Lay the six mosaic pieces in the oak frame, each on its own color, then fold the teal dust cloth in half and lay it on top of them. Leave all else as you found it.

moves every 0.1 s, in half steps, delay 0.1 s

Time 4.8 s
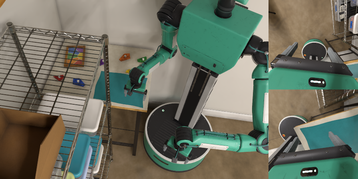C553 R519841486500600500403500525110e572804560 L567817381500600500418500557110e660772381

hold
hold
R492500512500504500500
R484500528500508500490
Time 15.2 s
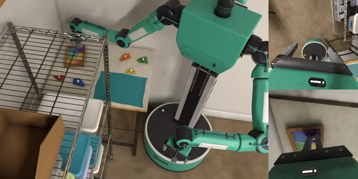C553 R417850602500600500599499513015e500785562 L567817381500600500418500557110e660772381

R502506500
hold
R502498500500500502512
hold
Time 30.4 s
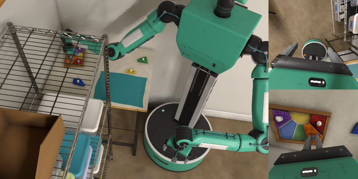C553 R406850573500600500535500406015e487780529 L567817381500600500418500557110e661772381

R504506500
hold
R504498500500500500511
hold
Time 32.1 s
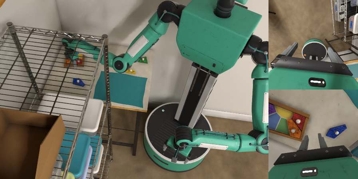C553 R416840546499600501561501421035e503789505 L567817381500600500418500557110e661772381

R539512403498468498500
R531524422500474498500
R519530454500486500500
R508526482500494500500
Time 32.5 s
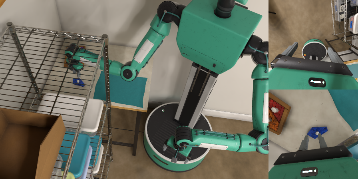C553 R423843527500600500576500435035e512792498 L567817381500600500418500557110e660772381

R504516498
hold
hold
hold
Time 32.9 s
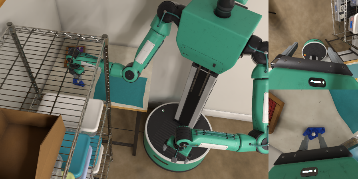C553 R423847526500600500577500436035e512792498 L567817381500600500418500557110e661772381

hold
hold
R500498500
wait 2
R502496500
hold
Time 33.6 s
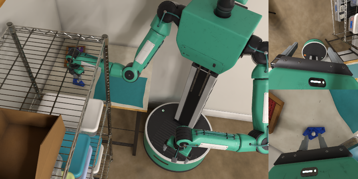C553 R423847526500600500577500436035e512792498 L567817381500600500418500557110e661772381

R502498500
R504506500
R504516500498500502495
R504528500
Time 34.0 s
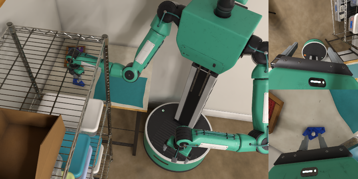C553 R423848526500600500577500436030e512792498 L567817381500600500418500557110e661772381

R502532502500500500488
R502526502
R502516502
R502506500
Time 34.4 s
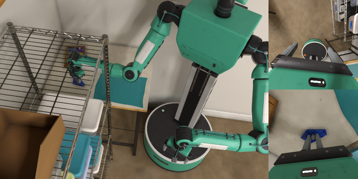C553 R423854526500600500577500436018e512793499 L567817381500600500418500557110e661772381

R502500500500500500482
hold
R502498500
R502486500
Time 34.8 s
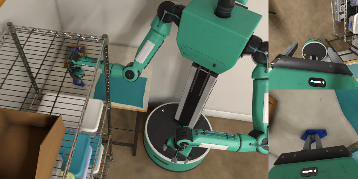C553 R423854526500600500577500436015e512793499 L567817381500600500418500557110e661772381

R502470502
R500442508
R496424520e488494502
R489438556
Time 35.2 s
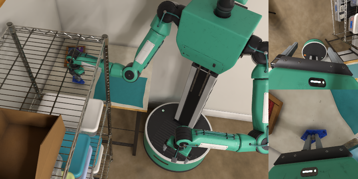C553 R423844527500600500577500436015e511792498 L567817381500600500418500557110e661772381

R479466594
R474488616
R470496620
R472498622500498502500
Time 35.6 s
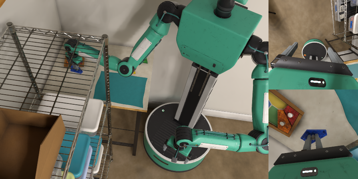C553 R418840546501600500577499436015e505791507 L567817381500600500418500557110e661772381

R472496622
R474496622
R472496622
R474496620500498500500
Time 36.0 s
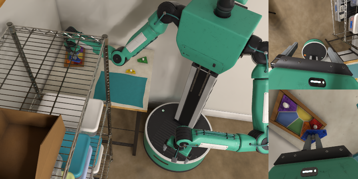C553 R411841574500600499577500437015e493786530 L567817381500600500418500557110e661772381

R474498618
R476512604
R481526584
R491532546
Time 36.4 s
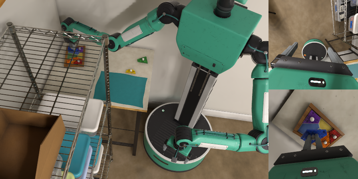C553 R406844596501600499578499437015e485776550 L567817381500600500418500557110e661772381

R498528518
R502518500
hold
hold
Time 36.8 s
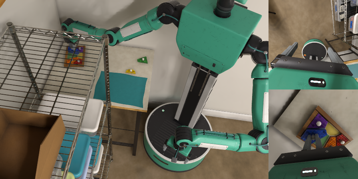C553 R405848598500600499578500437015e484774553 L567817381500600500418500557110e661772381

hold
R506500502
R506504502
R504510502
